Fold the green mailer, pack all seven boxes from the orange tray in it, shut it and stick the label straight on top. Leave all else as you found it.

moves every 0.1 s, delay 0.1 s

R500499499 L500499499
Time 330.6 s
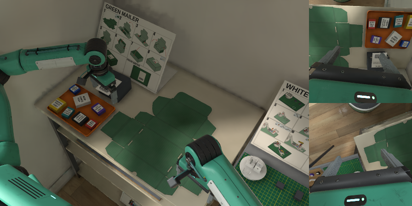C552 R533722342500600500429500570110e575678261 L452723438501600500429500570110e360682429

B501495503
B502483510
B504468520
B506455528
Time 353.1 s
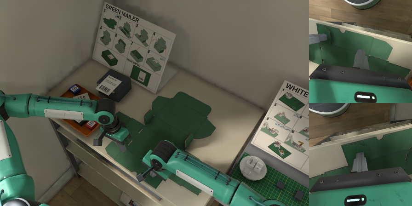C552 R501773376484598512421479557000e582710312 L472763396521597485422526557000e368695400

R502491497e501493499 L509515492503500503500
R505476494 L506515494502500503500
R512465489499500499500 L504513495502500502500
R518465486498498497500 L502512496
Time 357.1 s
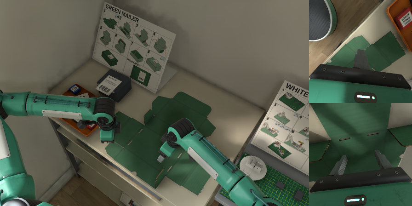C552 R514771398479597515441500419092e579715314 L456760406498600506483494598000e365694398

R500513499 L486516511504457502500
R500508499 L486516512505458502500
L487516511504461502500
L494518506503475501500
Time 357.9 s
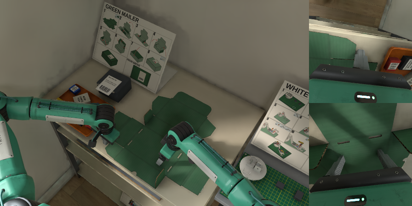C552 R514774398479597516441500419092e579716314 L449773412489599508420486558000e365698399

hold
L505500496e507496503
L509500494
L508497495498500498500
L505493497496501494500
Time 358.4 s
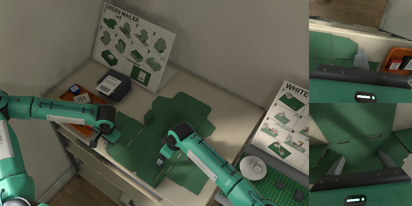C552 R514774398479597516441500419092e579716314 L451773411488599508420486558000e367697400

L504487497491501487500
L506483496487500481500
L509483493484500478500
L512484491484500478500
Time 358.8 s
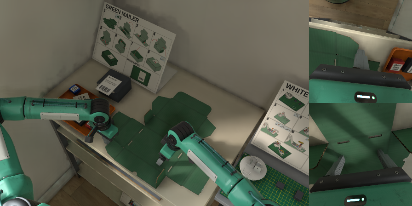C552 R514774398479597515442501419092e579716314 L452768411508600494419510558000e356700394

L517485488487500482500
R499507499500500501500 L520488486492500488500
L522492485
L520492485501500500500e515492509
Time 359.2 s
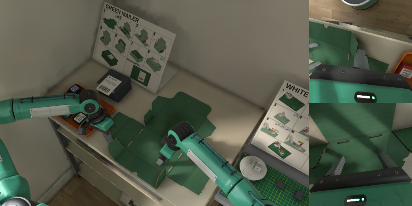C552 R514774398479597516442500419092e579716314 L458763406529594479424535555000e354701393

L520494485503500503500
L520498485503500504500
L519503486502500503500
L518507486502501503500
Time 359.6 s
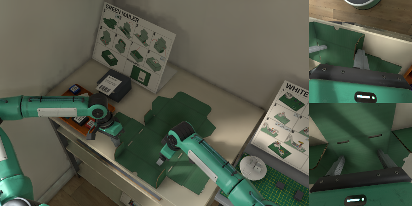C552 R514774398479596516442500419092e579716314 L467761400525595483422530556000e363698398

L515511487503501504500
L513513489503500504500
L510514492503500503500
L507515494503500503500
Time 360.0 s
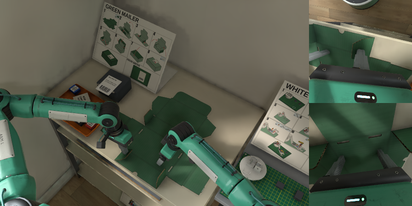C552 R514774398479597516442500419092e579716314 L473766396519597486421524557000e371697402

L504515496
L502513497500500501500e508501503
L501507499
L500503500
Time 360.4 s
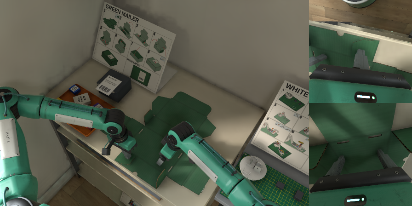C552 R514774398479597516442500419092e579716314 L474771395517598488421521557000e375697403

L498491501
L494477504
L488466509501500501500
L483465512503502503500
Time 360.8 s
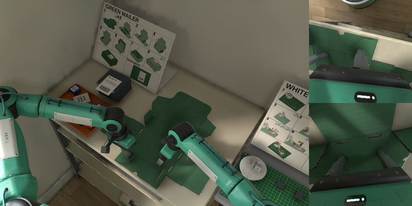C552 R514774398479597516442500419092e579716314 L473765396517598488421520557000e371696402

L484468511504509504500e491488495
L488473508504519503500e497488497
L493482505504528502500
L495492502505534501500
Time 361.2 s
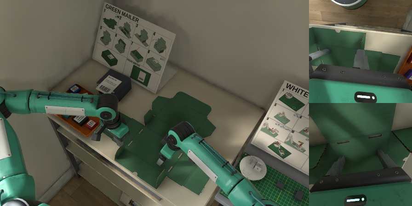C552 R514774398479597516442500419092e579716314 L466753400511599491433514573000e368692400

L497498500504537500500
L497499499504538500500
L497499500504538500500e502497501
L498499500504538500500
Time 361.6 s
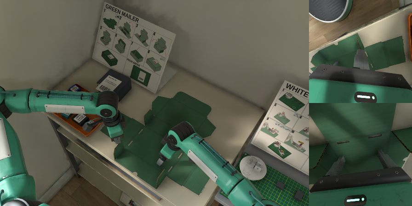C552 R514774398479597515442500419092e579716314 L465751400506600493480508598000e369692400

L498499500504538500500
L497500499503537500500
L497500499503537499500
L498500499504535499500e501501500
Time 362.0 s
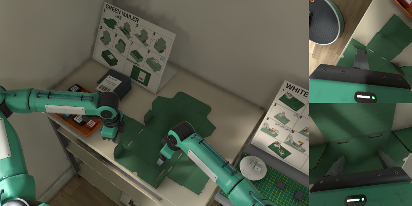C552 R514774398479597516442500419092e579716314 L463752401504600496535503594000e369693400

L499499499503523500500
hold
hold
hold
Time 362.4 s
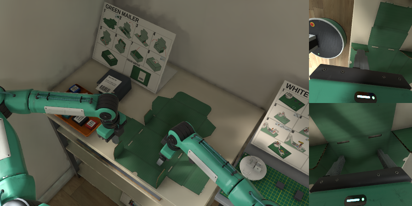C552 R514774398479597516442500419092e579716314 L463751401503600498559500581000e369692400

hold
L500500500
hold
L500500500
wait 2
R491494505500500501500 L502503496500500500540
R482483511501500502500 L504506494500500500540
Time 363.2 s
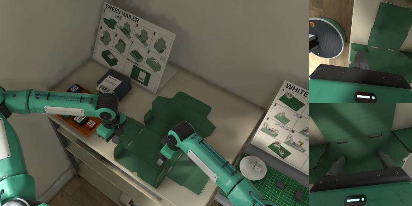C552 R513773399479597515442500419092e578716315 L463752400503600498559500581001e369693400

R472483518502500503500 L503504495500500500540
R467491521503500504500e475500519 L501500496500500500540
R467503521503500504500e473505519 L500499498500500500531
R472510518503500504500 L500501499
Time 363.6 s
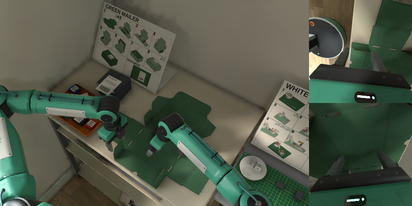C552 R500770408474595518442500419092e568715322 L464754399503600498559500581072e370693401

R484516510 L500511499
R495517503 L501522498
R500511499 L500528498e503508503
R500510499 L500528500e502506502
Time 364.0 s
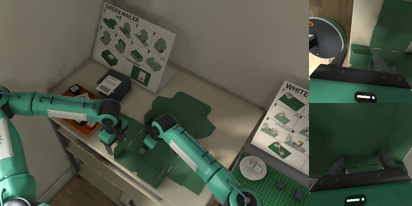C552 R496774411472594521442501419092e565719324 L464761399503600498559500581072e370696401

L503518504
L506504508
L509490511
L510483512
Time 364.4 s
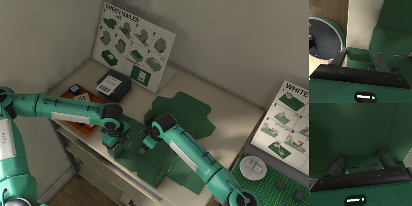C552 R496774411472594521442501419092e565719324 L466764402503600497559501581074e373696402

L513481516
L515483519
L517487521
L518492522
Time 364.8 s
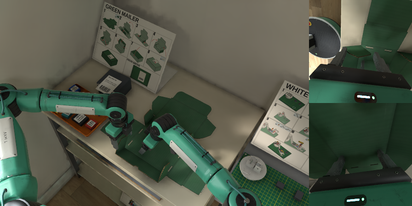C552 R496774411472594521441501419092e565719324 L471757408502600496559502581074e377693404

L518498523
L517503523e516497505
L516508522
L515512520
